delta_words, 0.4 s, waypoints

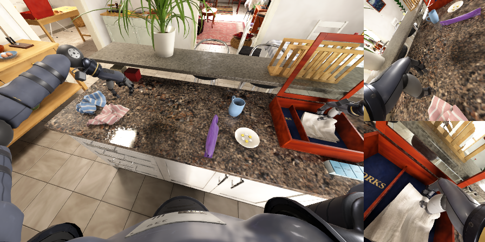R 739 500 418, 0 100 1, 25 -1 97, 0, tips 16 40 123, 24 55 125, 6 55 124, -10 43 56, -22 42 51. L -286 387 475, 2 100 1, -91 2 -42, 44, tips 15 -17 124, 23 -76 125, 6 -77 125, -10 -40 66, -22 -39 59. Base. Head -6 52. Camera 547, 0 78 62, 100 0 0

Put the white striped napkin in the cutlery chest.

R right 1 down 2 away 4 tipaway 0t502513495i498493497m500494497r500500500l500500500 L right 0 tipaway 0 open 1t500501500i500500500m500501500l500500499 B500500500 E502500
